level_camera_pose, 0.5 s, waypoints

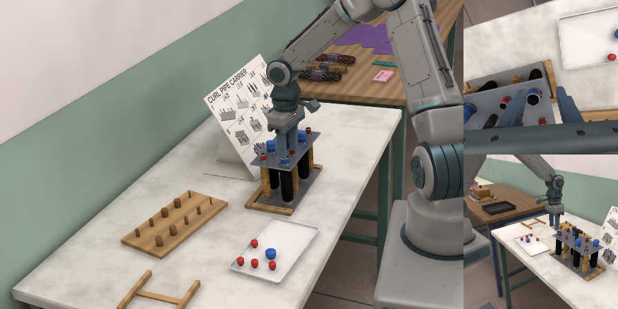R 79 713 1382, 0 100 1, -59 0 -81, 43. Base. Camera 906, -5 46 89, 99 10 0
R520678595500600501441500419043 B500500500

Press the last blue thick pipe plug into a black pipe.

R505699553499600501441500419043
